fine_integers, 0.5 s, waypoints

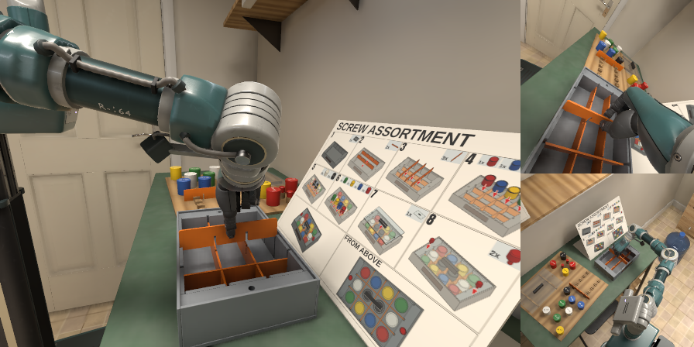R 410 -503 963, 5 11 -99, 26 96 12, 0, tips 15 40 124, 16 53 126, 6 45 62, -10 43 55, -22 42 51. Base. Camera 284 -881 1162, 42 88 -25, 91 -42 3
40976,-50266,96345,4046,30790,1807,0,1523,3955,12426,1638,5270,12595,629,4526,6241,-1040,4332,5546,-2187,4165,5059,0,0,0

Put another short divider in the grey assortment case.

41146,-50316,95776,4089,31141,1749,0,1756,4866,12121,1808,4394,12246,633,4453,6316,-1064,4368,5520,-2142,4160,5059,-20,-21,2
